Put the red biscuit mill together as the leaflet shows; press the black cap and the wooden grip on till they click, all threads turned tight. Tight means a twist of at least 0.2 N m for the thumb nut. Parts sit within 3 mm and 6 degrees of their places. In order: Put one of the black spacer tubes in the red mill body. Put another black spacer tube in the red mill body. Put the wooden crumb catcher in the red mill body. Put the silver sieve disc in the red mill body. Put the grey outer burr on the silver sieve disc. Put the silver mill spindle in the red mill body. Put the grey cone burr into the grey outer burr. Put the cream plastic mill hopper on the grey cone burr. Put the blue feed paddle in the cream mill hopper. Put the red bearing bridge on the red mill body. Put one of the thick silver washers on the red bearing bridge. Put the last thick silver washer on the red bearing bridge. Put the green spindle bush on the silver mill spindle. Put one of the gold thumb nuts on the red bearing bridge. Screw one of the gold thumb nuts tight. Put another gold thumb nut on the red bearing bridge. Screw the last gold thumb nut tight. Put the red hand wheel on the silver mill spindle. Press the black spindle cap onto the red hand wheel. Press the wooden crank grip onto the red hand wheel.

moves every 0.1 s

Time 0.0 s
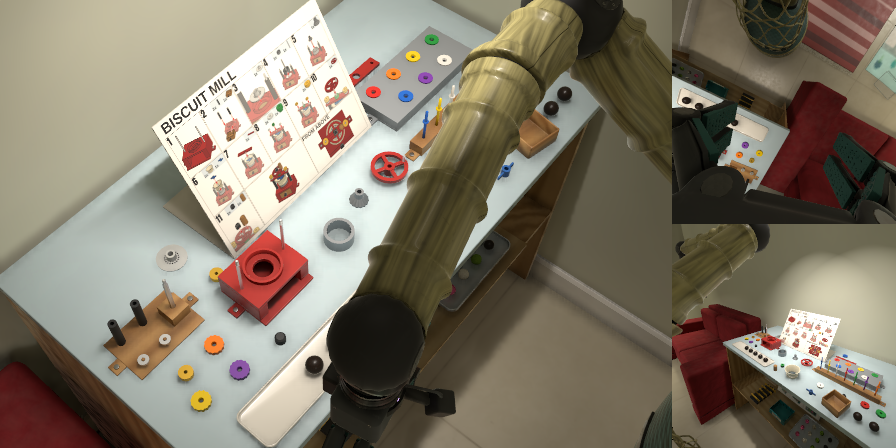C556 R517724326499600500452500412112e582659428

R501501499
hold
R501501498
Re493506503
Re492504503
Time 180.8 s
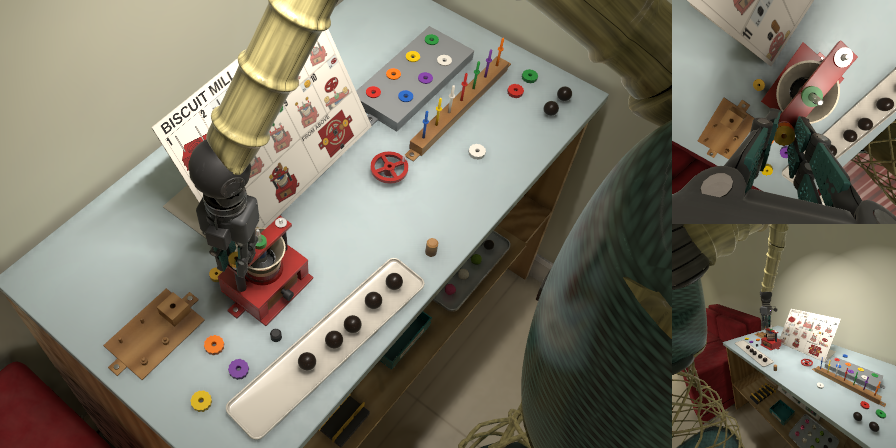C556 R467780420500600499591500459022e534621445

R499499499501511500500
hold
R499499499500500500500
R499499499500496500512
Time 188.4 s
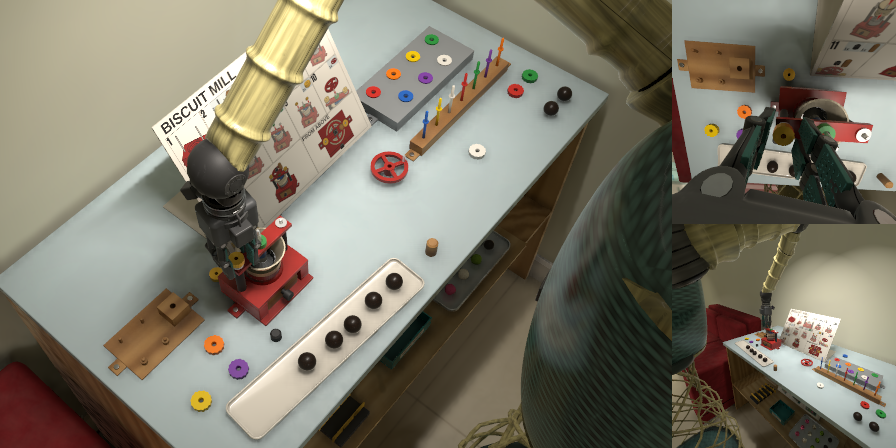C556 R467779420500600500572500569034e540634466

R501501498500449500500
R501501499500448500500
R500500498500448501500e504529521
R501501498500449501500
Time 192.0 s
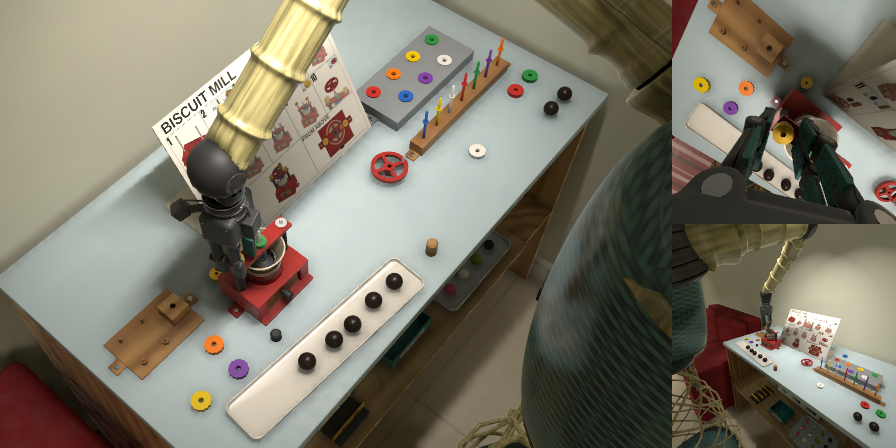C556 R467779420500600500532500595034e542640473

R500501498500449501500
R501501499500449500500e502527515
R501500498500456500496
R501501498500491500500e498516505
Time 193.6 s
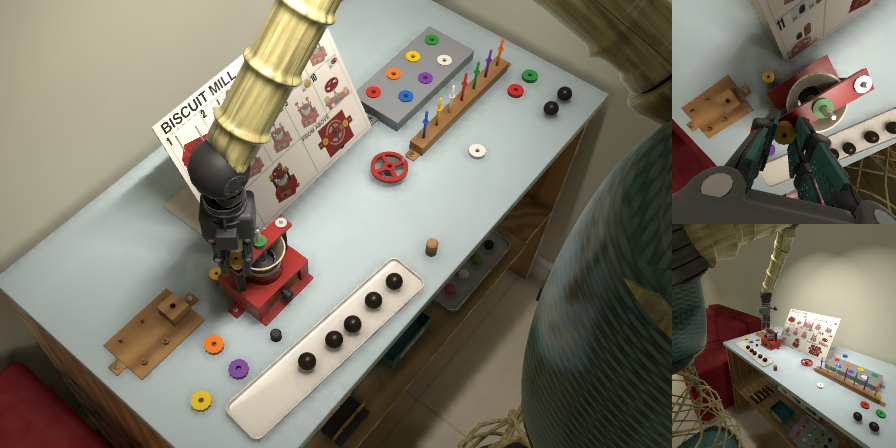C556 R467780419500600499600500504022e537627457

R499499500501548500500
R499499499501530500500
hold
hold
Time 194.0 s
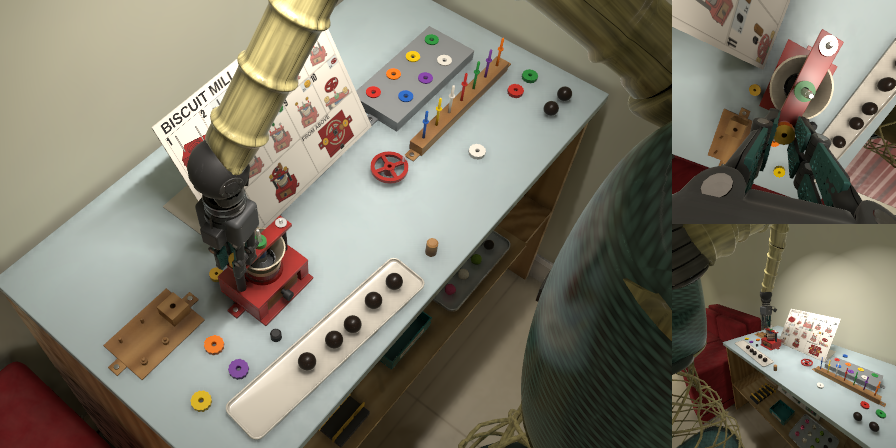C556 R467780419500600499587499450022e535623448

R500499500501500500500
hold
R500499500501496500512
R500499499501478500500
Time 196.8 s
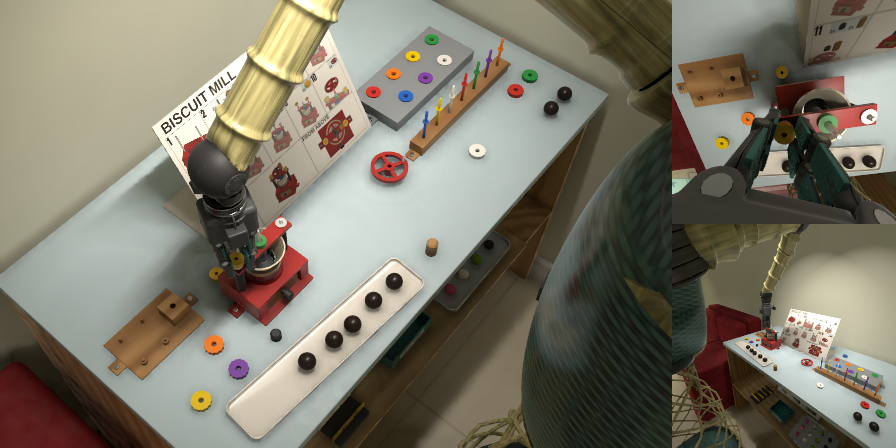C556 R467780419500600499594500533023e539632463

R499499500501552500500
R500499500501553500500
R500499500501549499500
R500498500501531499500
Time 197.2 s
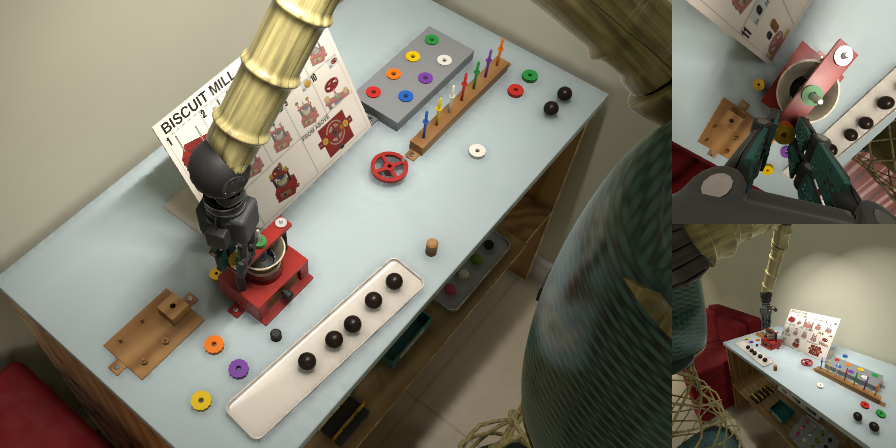C556 R467780419500600499591500459023e535624451

hold
R500498500501502500500
hold
R500498500501497500511
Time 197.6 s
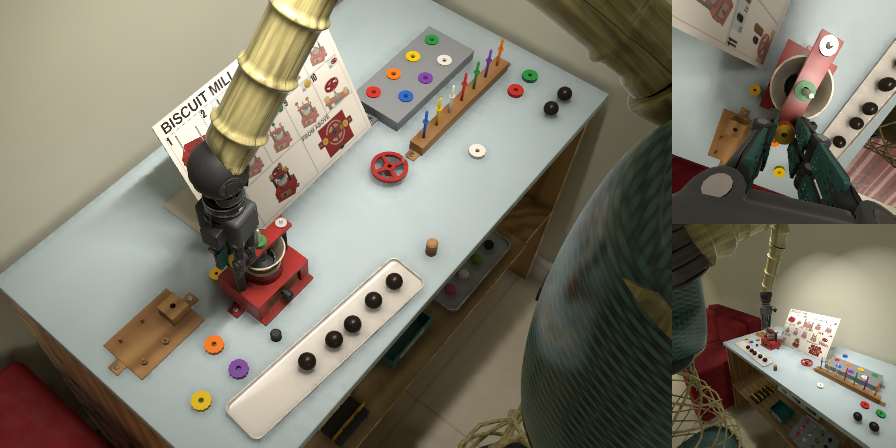C556 R467780419500600499587499450023e535623449

R500498500501479500500e501522524
R500500499501459500500
R501502499500450500500
R501501499500448500500
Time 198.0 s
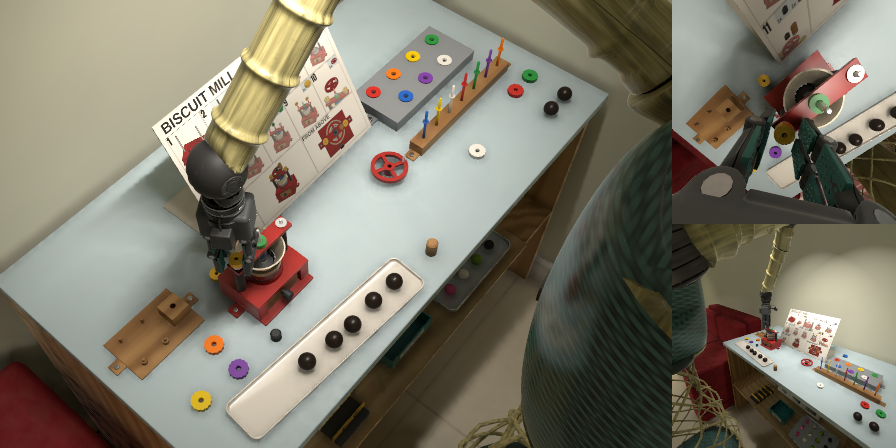C556 R467779420501600500599499489034e537628457

R501500498500448501500e506534535
R501501498500449501500
R501501499500449500500
R501501499500449500500e503533524
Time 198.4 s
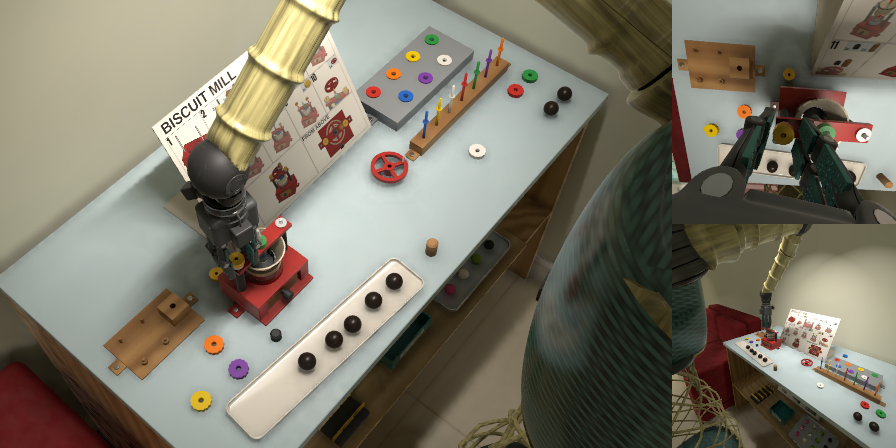C556 R467779420500600500572500569034e540636468

R500501498500449500500
R500501498500448500500e503531520
R501500498500448500500
R501500498500449501500e502528516
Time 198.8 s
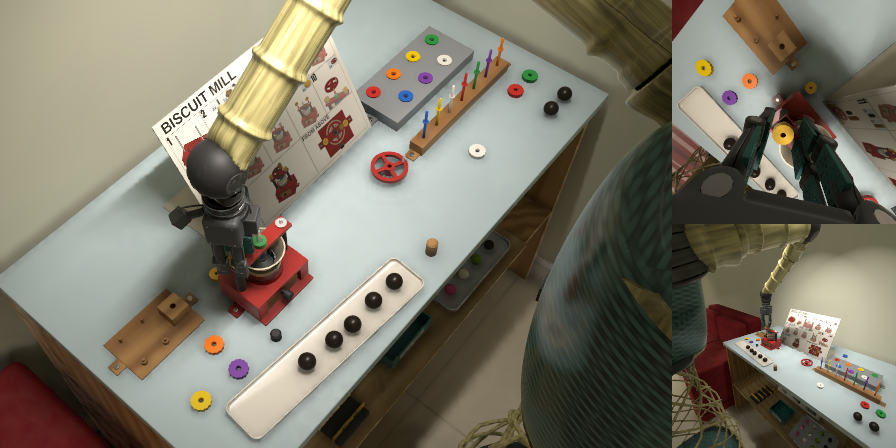C556 R467779420500600500503500600034e543643475

R501501499500449501500
R501501499500456500496e501525512
R500501498500491500500
R500501499500530500484e494506496
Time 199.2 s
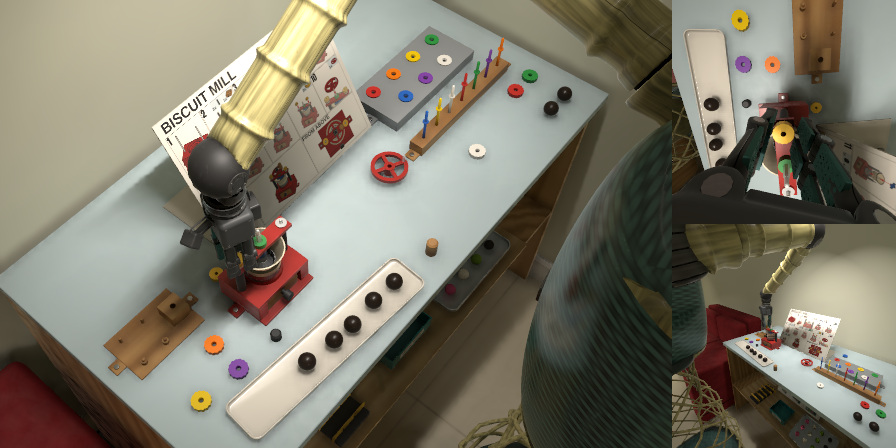C556 R467779420500600500450500587030e544647479

R500499498500549500500
R500499499501552500500e492499491
R500499499501552500500
R500499499500552500500
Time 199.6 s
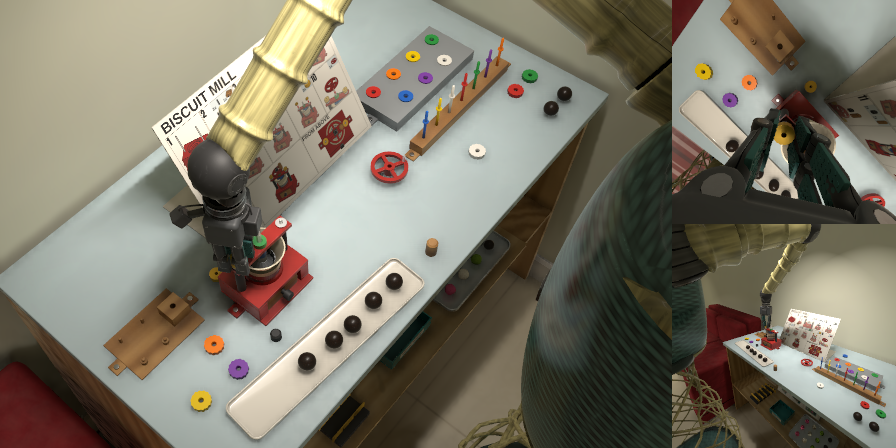C556 R467780419500600500517500599022e542642474

R500499499501552500500e491496487
R500499499501552500500
R500499499501552500500
R500499499501552499500e489496483
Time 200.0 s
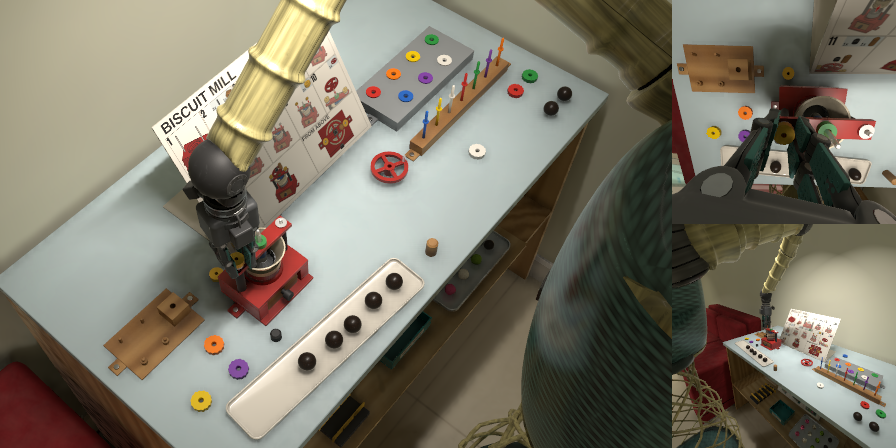C556 R467780419500600499587501550022e540634466

R500499499501551499500
R500499499501551499500
R500499499501552500500
R499498499501548500500e490499482
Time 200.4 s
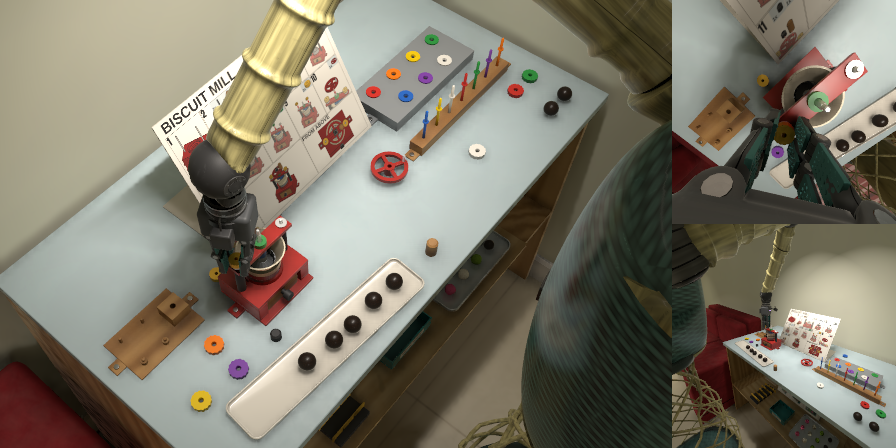C556 R467780420500600499597500475022e536626455

R499498499501530499500
hold
hold
R499498499500500500500
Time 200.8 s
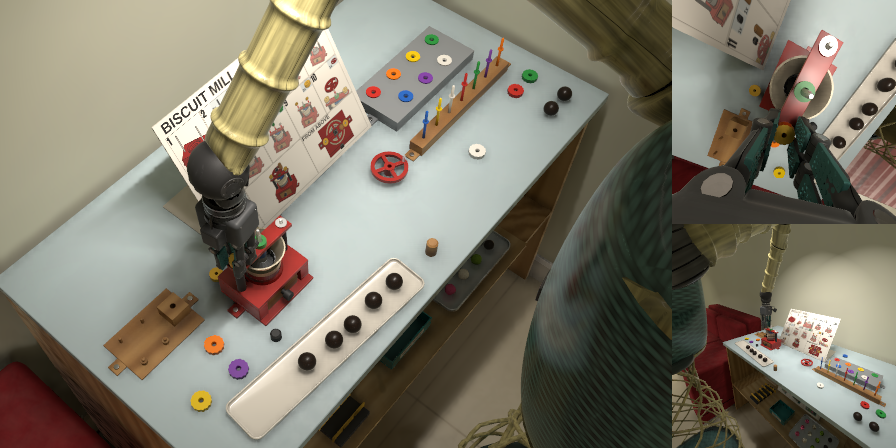C556 R467780420501600500587499450022e535624451

R499498499500496500512
R500498499500478500500
R500499499500459500500
R501502500500450500500
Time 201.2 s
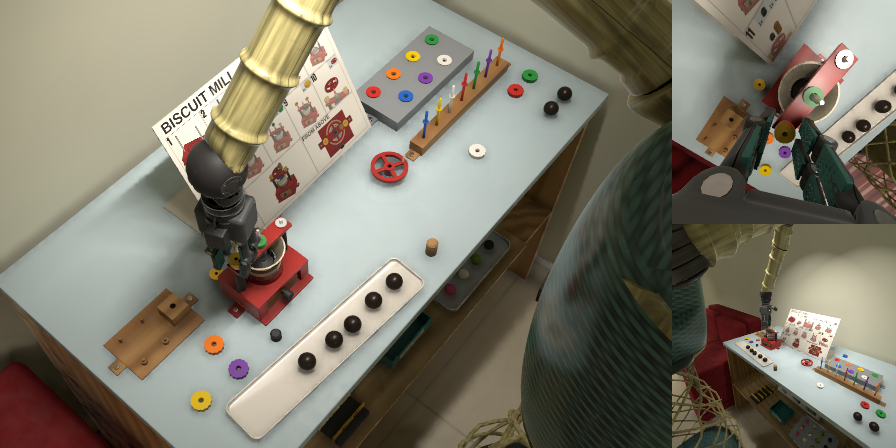C556 R467779419501600500598499479034e537627456

R501501500500448501500
R501501498500448501500
R501500497500448500500e504535530
R501501498500449500500
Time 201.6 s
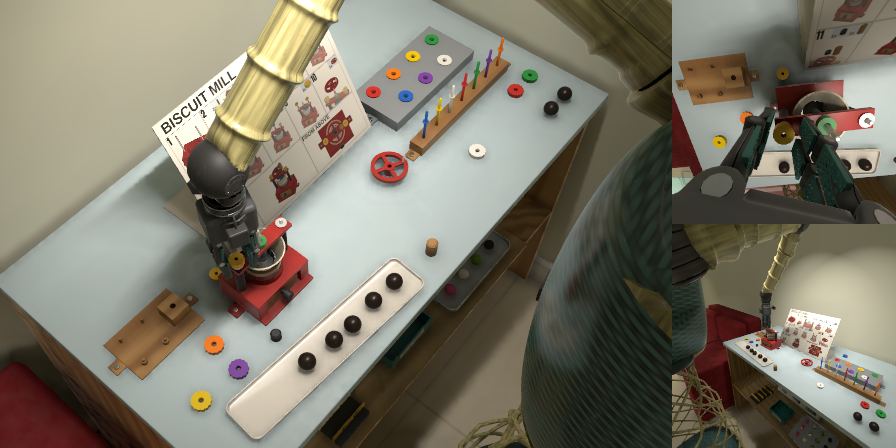C556 R467779419500600500584500554034e540635467

R500501499500449500500e504533525
R501501499500449500500
R501501498500449501500
R500500498500448501500e503529518
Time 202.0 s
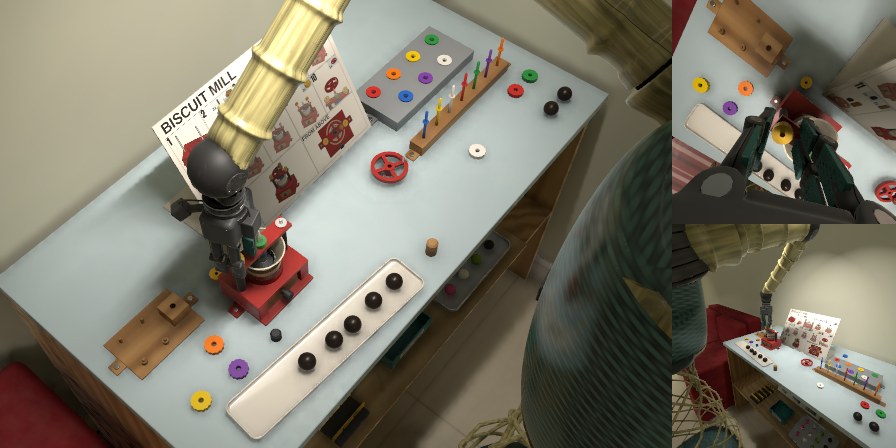C556 R467779420500600500523500597034e543642474

R501501498500448500500
R501501499500449500500
R501501499500456500496e501524511
R500500498500491500500
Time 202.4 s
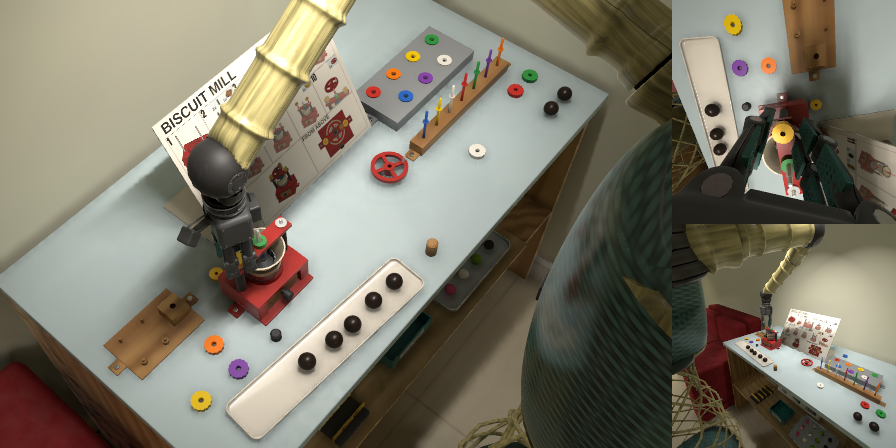C556 R467779420500600500458500591034e545648480

R500500498500530500483e494506496
R500500498501548500500e492499491
R500500499501552500500e492499491
R500500499501553500500
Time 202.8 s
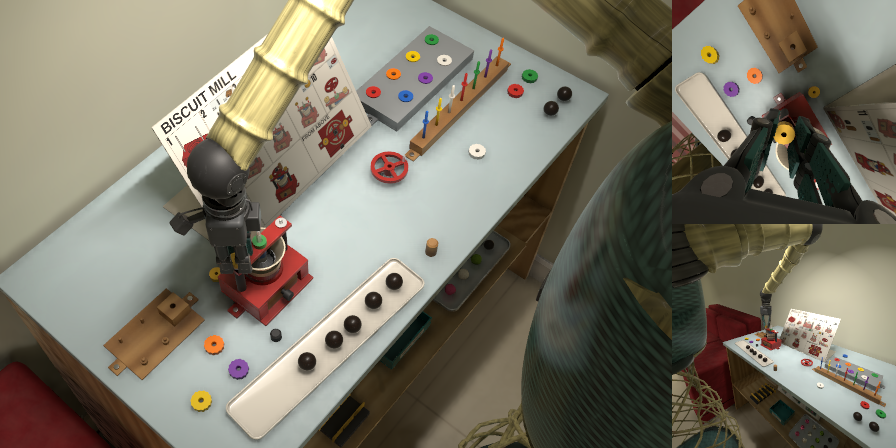C556 R467780419500600500507500600022e543644476

R500500499501552500493e491497488
R500500499501552500504
R500500499501552500500
R500500499501551500500e490496485
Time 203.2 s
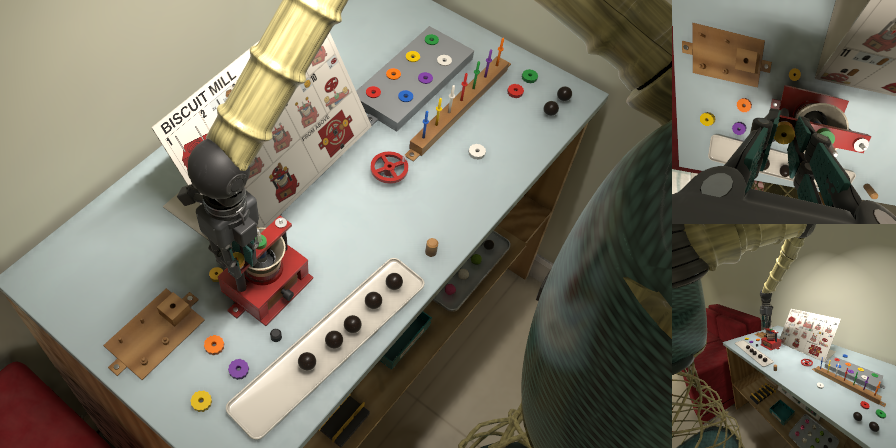C556 R467780419500600499569500573022e541637469

R500499499501551500500
R500499499501552500500
R500499499501552499500e489496481
R499499499501551499500
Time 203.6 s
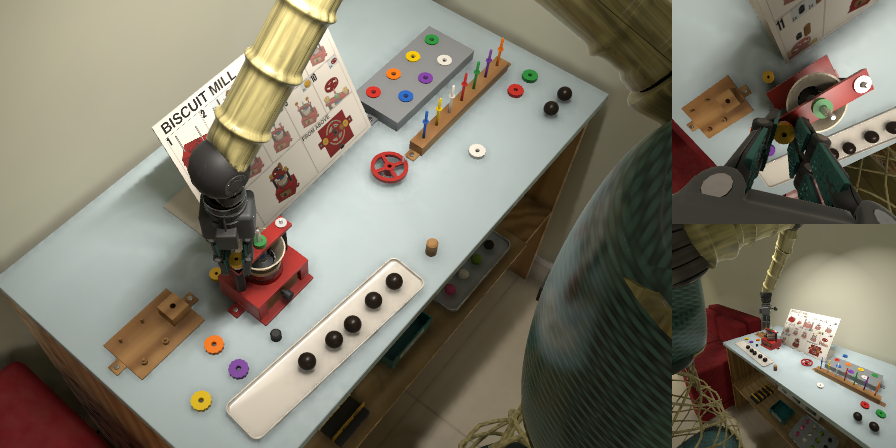C556 R467780419500600499600500494022e538629459

R499499499501548500500
R499499499501530500500
R499499499501511500500
hold
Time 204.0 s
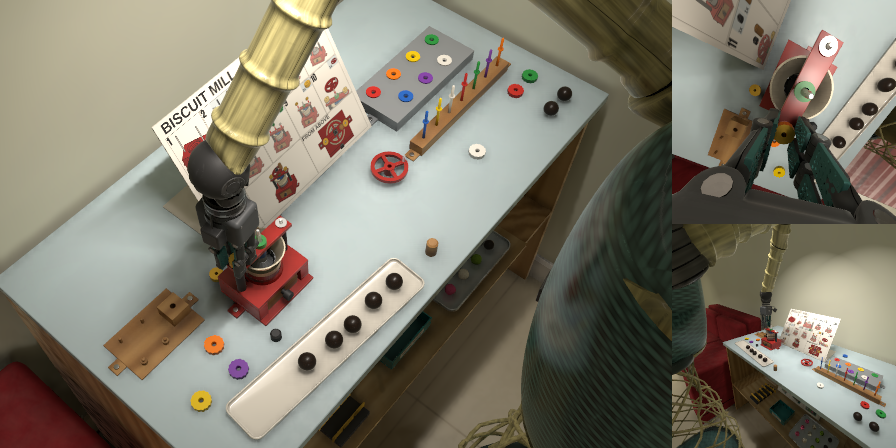C556 R467780419500600500587500450022e535624451

hold
R500499499501478500512
R500499499501456500500e504531536
R500500500500448500500
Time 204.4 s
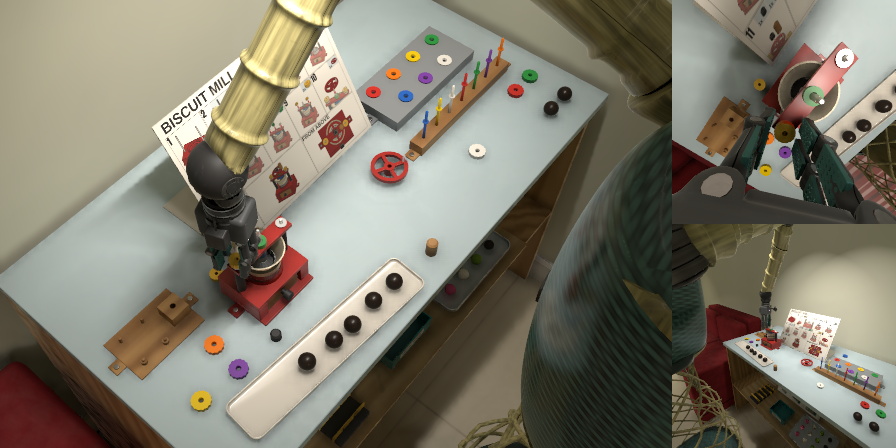C556 R467779419500600500598500479035e537627456

R501501501500448500500
R501501499500448500500
R501501497500449500500e504534528
R500501497500449500500
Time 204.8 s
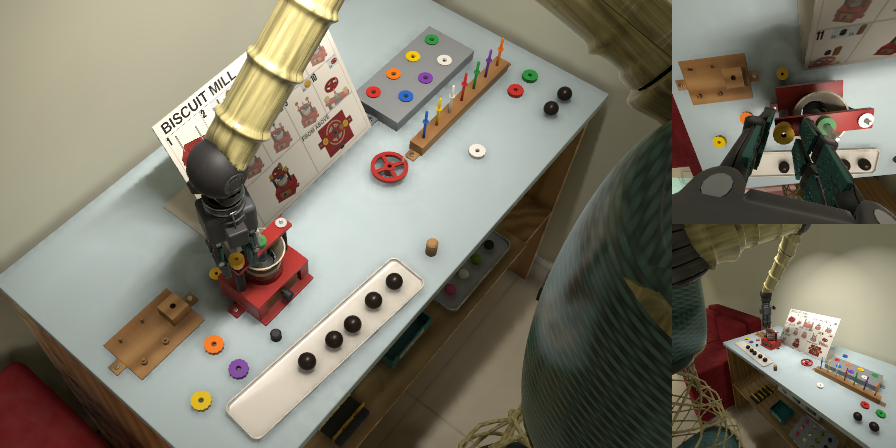C556 R467779420500600500589500546034e540635468

R501501499500449501500e504532524
R501501499500448501500
R502501498500448500500
R500500497500449500500e502531517
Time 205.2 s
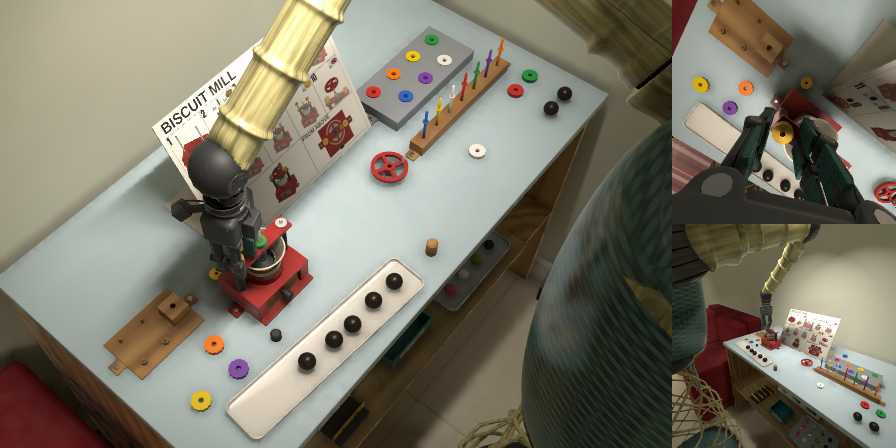C556 R467779420500600500522500598034e543642475

R500501499500449500500
R501501500500449500500
R501500498500456500496e501524511
R501500498500491500500
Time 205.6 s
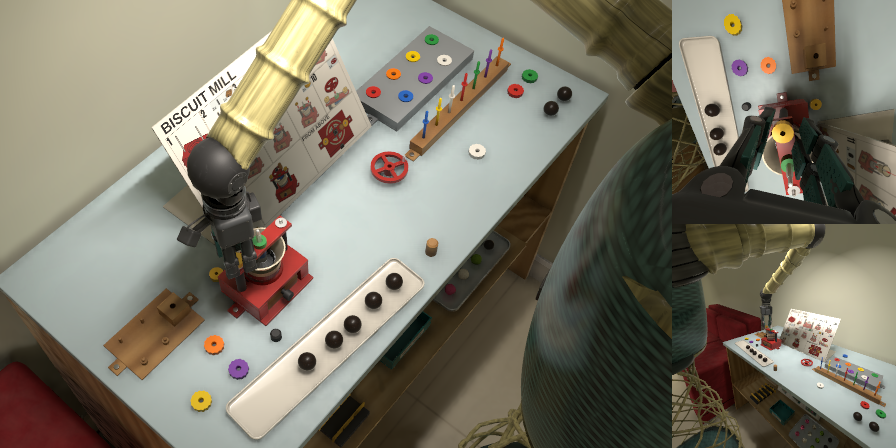C556 R467779420500600500452500587034e545649480

R500501498500530500482
R500500498500548500500e492499491
R500500499501552500500e492499491
R500500499501553500500
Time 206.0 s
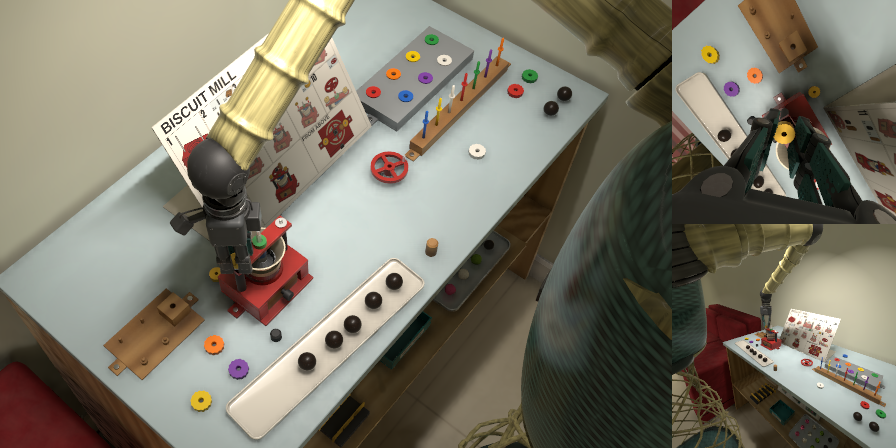C556 R467780419500600500507500600022e543644477

R500500499501552500493e491497488
R500500500501552500504
R500500500501552500500e491497487
R500500500501552500500
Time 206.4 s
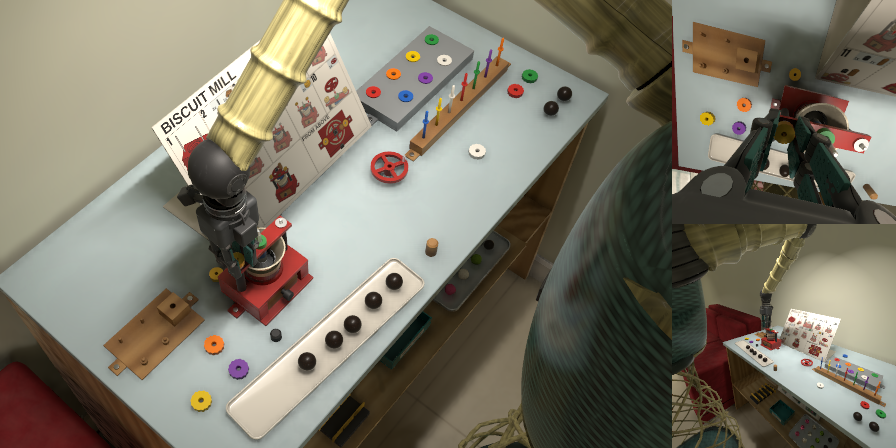C556 R467780419500600499575500566022e541638470

R499499500501552500500
R499499500501552499500e489495482
R499499500501552499500
R500499500501552500500e489496480
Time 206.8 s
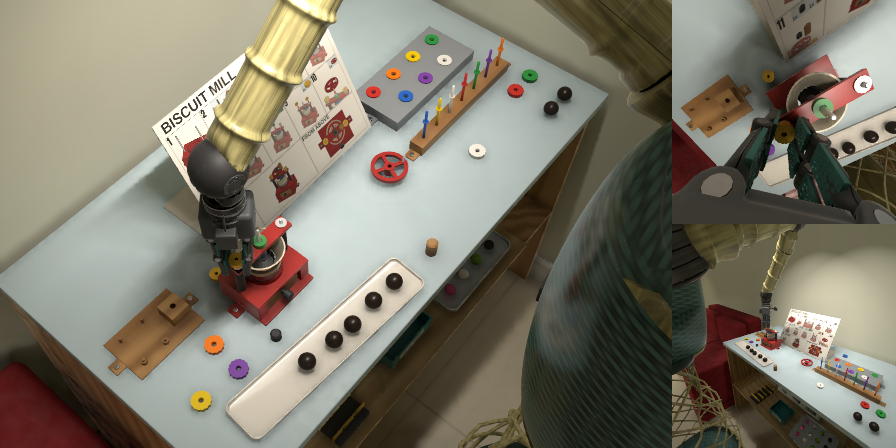C556 R467780419500600499600500494022e538630461

R500499500501548500500
R500499500501530500500
R500499500502511500500
hold
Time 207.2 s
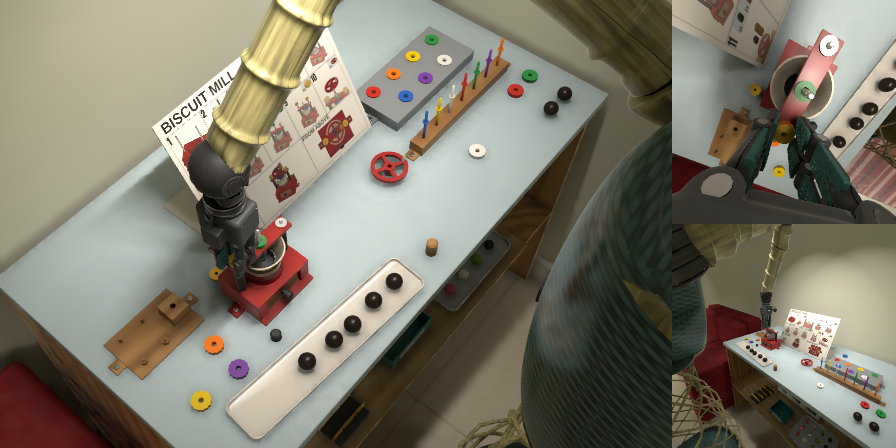C556 R467780419500600499587500451022e536625453

R500499500501500500500
R500499500500496500511
R500499500500478500500
R500500499501459500500e503530532
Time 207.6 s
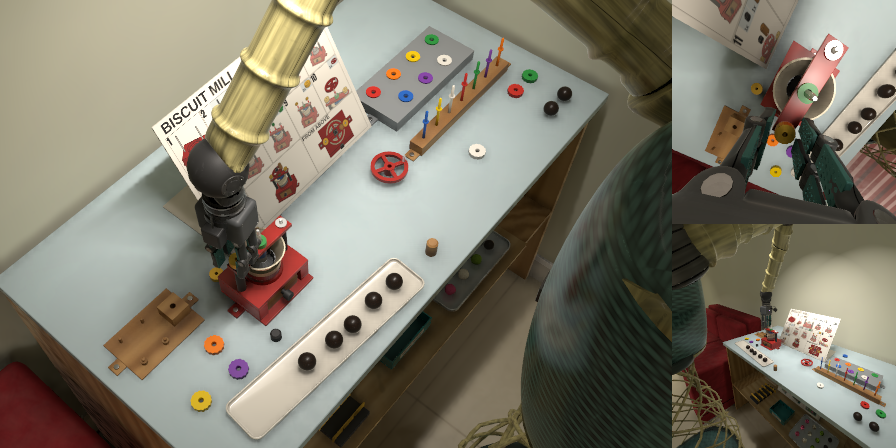C556 R467779420500600499593500462034e537626455

R501501499501450500500
R501501499500449500500
R501501498500449500500
R501501498500448500500e504534528
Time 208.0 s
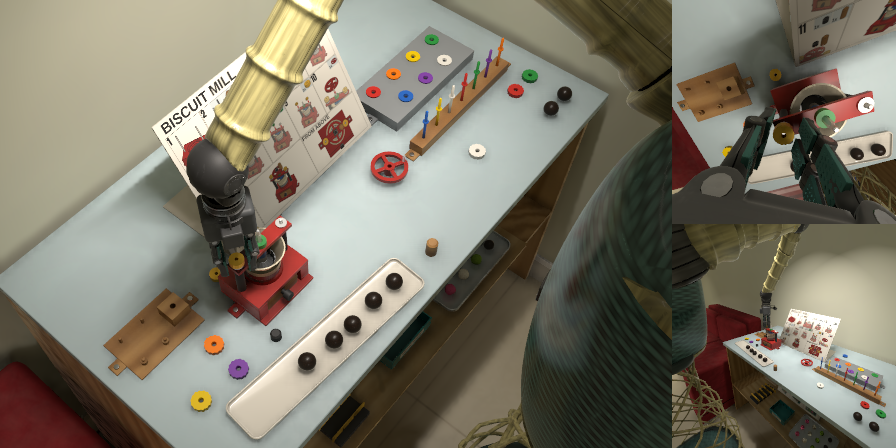C556 R467780420501600500593499536034e539634466

R500500499500448501500
R501501499500449501500e504532523
R501501498500449500500
R501501498500449500500
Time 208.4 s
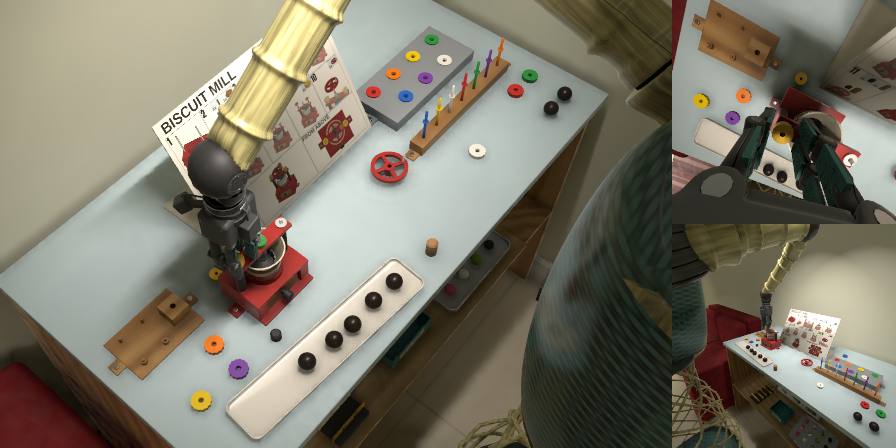C556 R467780420500600500541500591034e542642474

R500500498500449500500e502528516
R501501498500448500500
R501501499500448500500e502527514
R501501498500456501496
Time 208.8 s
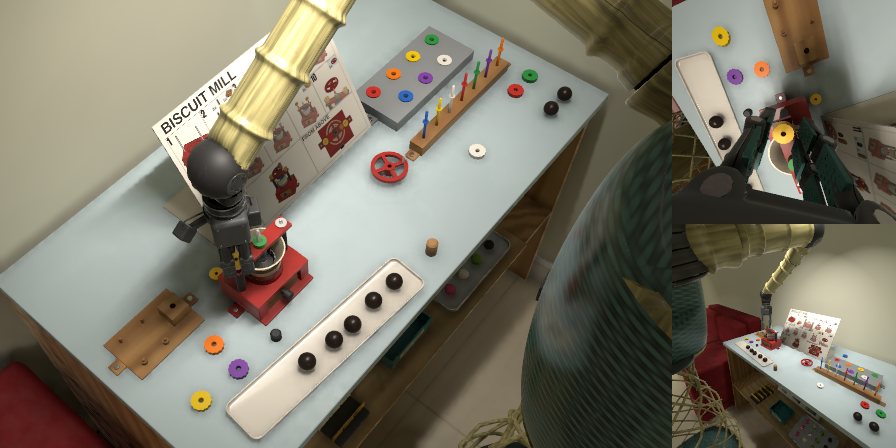C556 R467779420500600500465500594034e544648480

R500500499500492501500
R500500498500530500486e494506496
R500500498500548500500
R500500499501552500500e492499491
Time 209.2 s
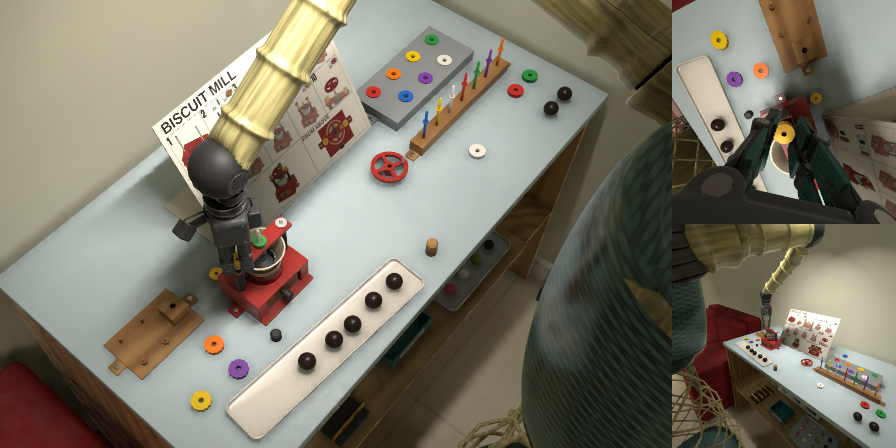C556 R467779419500600500488500599023e544646478

R500500499501552500500
R500500499500552500493
R500500500500552500504e491498488
R500500500501552500500
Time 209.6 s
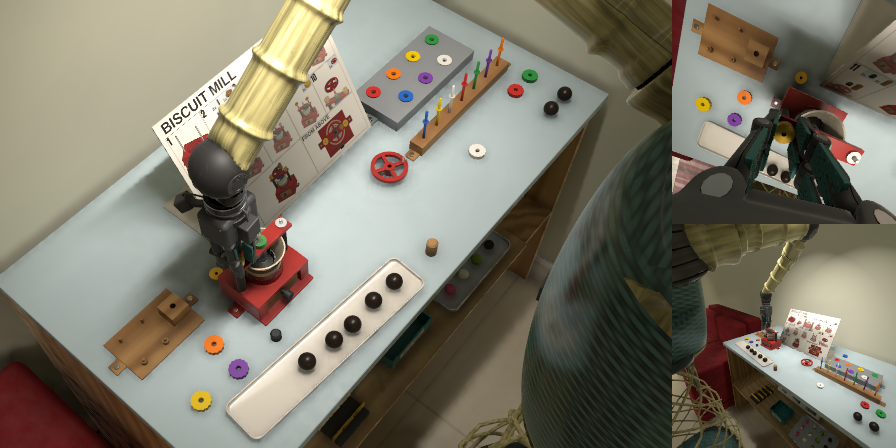C556 R467780419500600499561501579022e542640473

R500500500501552499500e490498486
R500500499501552499500
R500500499501552500500e489496483
R500499499501551500500
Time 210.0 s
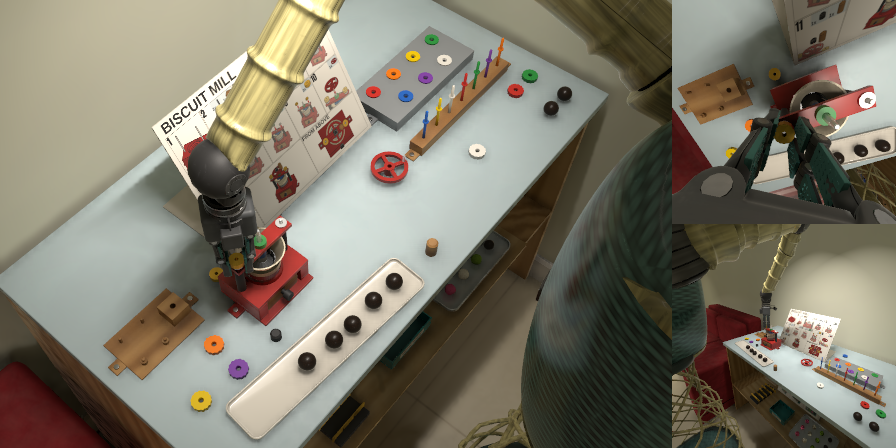C556 R467780419500600499599500513022e539632464

R500499499501551499500
R500499499501548499500
R500499499501530500500e492505491
R500499499501511500500
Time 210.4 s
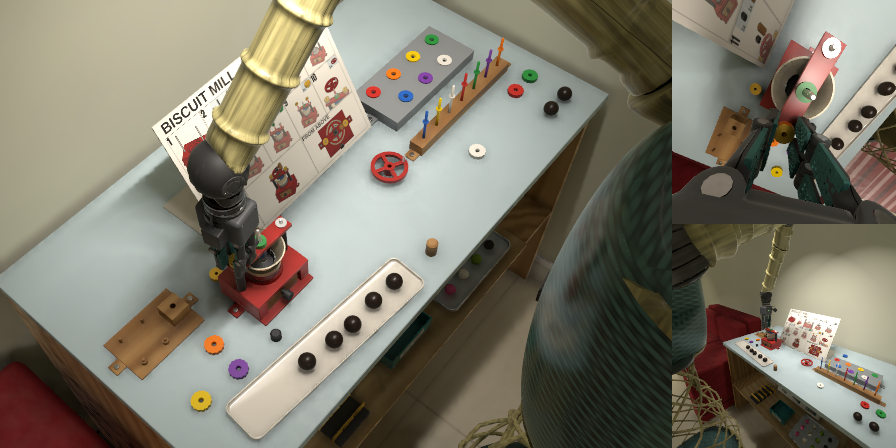C556 R467780419500600499589499454022e536626454

R500499500
hold
R500499499501496500511
R500499499500478500500
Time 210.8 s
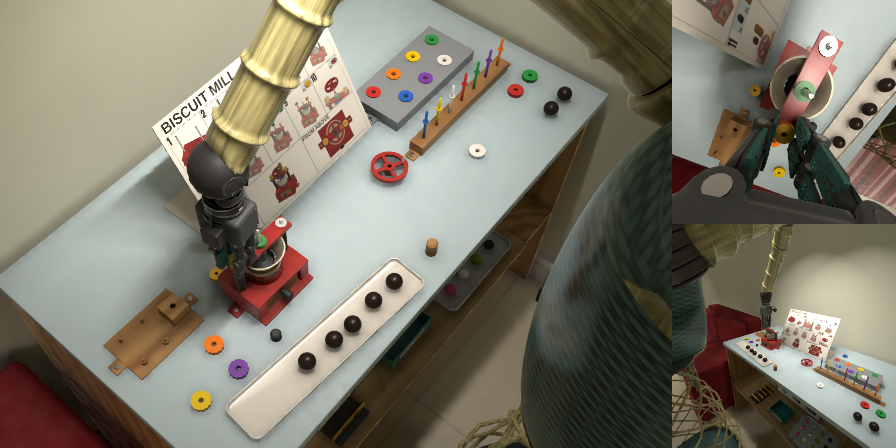C556 R467780419500600500587499450022e536626454

R500499499500459501500
R501501500500450501500
R501502499500448500500e504535532
R501501499501449500500
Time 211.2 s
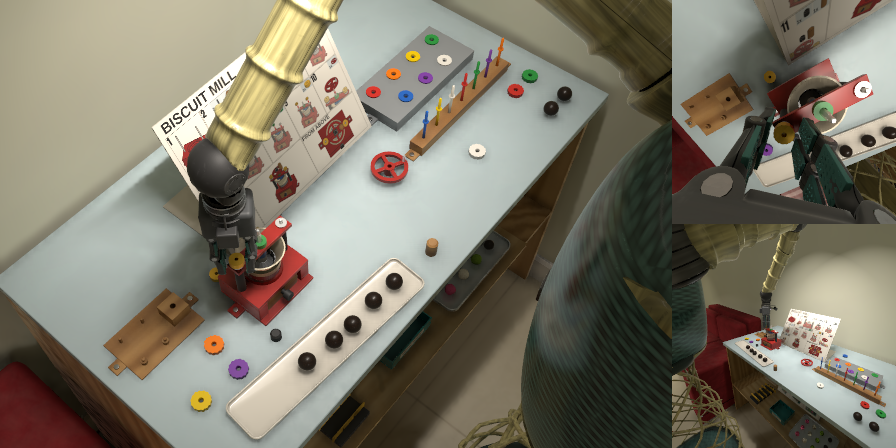C556 R467779420500600500600500508034e539633464

R501501498501449500500e504533527
R501501498500448500500
R501501499500449500500
R501501499500449501500e503529519
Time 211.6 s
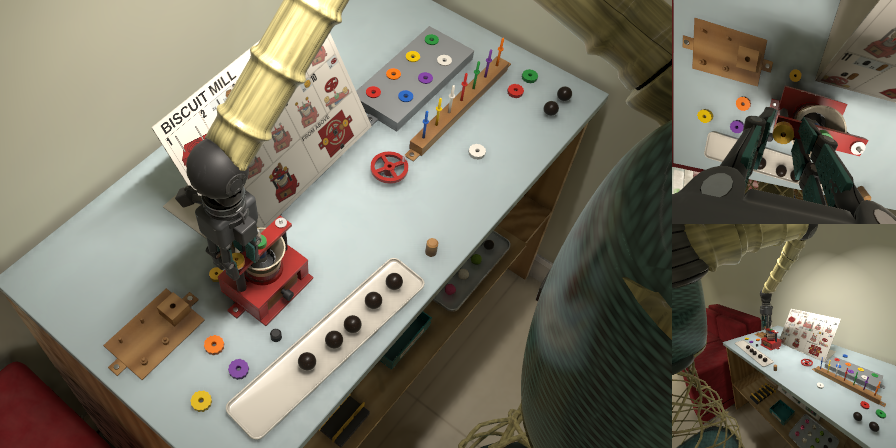C556 R467780420500600500558499582034e542640473

R500500498500448501500
R501501498500448500500e502529516
R500501498500449500500
R501501499500449500500e501527512
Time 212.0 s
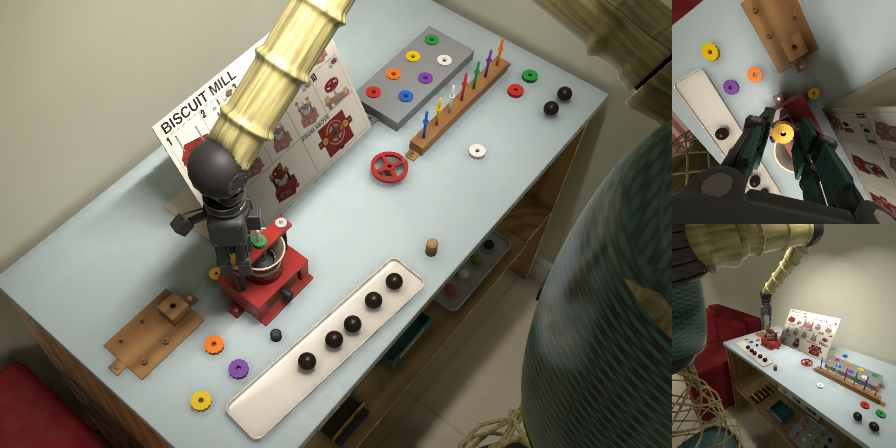C556 R467780420500600500484500599034e544647479

R501500499500456500496
R501500498500491500500e498515504
R500500498500530500485
R500501498500548500500e492501492
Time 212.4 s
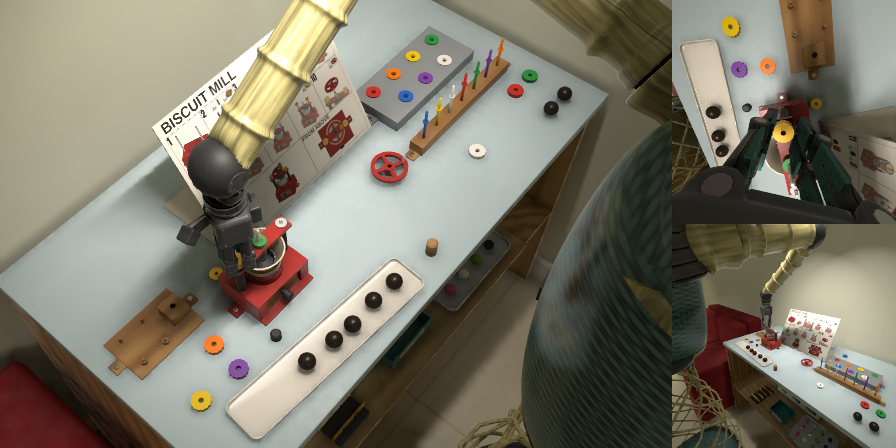C556 R467779419500600499469501595023e545648480

R499500499501552500500e492500491
R500500500501553500500
R500500500501552500500e492496489
R500500500501552500504
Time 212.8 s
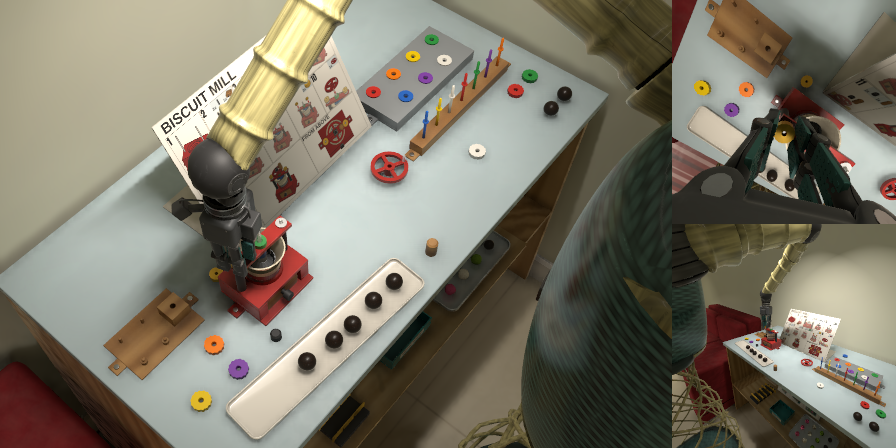C556 R467779419500600499544501590023e543642475

R500500500501552500500e490497487
R500500500501552500500
R500500500501553499500e490497485
R500500499501553499500
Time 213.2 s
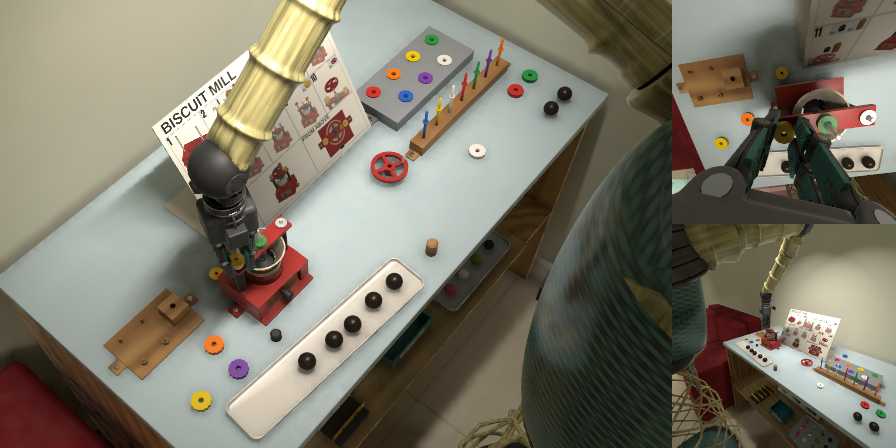C556 R467780419500600499590500543023e540635468

R500500499501553500500
R500499499501553500500e488495480
R500499499501550500500
R500499499501533500500
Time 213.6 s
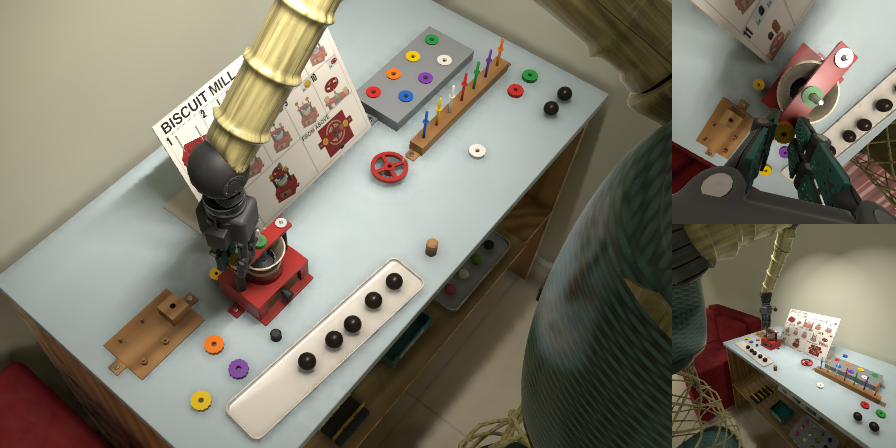C556 R467780419500600500595500469023e537627457

hold
R500499500500503500500
hold
R500499500500497500511
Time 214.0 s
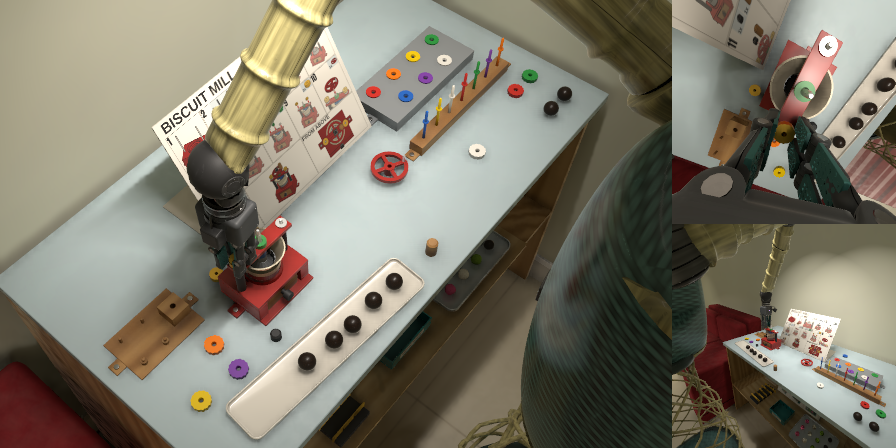C556 R467780419500600500587499450023e536626455

R500499499501478500500
R500500499500458501500e504531531
R501501500500450500500
R502501500500448500500e505536533
